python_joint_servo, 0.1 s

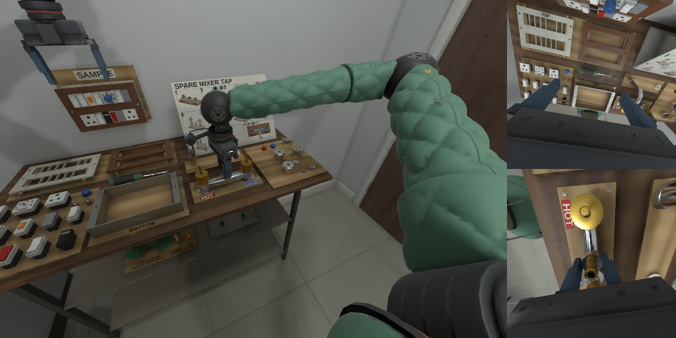R joints 108 46 -104 125 99 -82 -23, 614 -134 909, 0 0 -100, 99 17 0, 35. L joints 122 36 -104 86 -65 98 -132, 827 186 1176, 0 0 -100, 0 -100 0, 110. Torso joints 522. Base. Head -23 38. Camera 142 -34 1293, 72 -31 -62, -39 -92 0
right.servo_j([1.877, 0.806, -1.813, 2.183, 1.725, -1.434, -0.398])
right.gripper.move(0.035)
left.servo_j([2.133, 0.630, -1.811, 1.499, -1.137, 1.703, -2.298])
left.gripper.move(0.110)
torso.move(0.522)
base.move(0.000, 0.000, 0.000)
head.move(-0.402, 0.663)

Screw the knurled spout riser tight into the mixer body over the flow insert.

right.servo_j([1.898, 0.802, -1.837, 2.183, 1.733, -1.418, 0.087])
right.gripper.move(0.023)
left.servo_j([2.134, 0.629, -1.811, 1.498, -1.136, 1.703, -2.298])
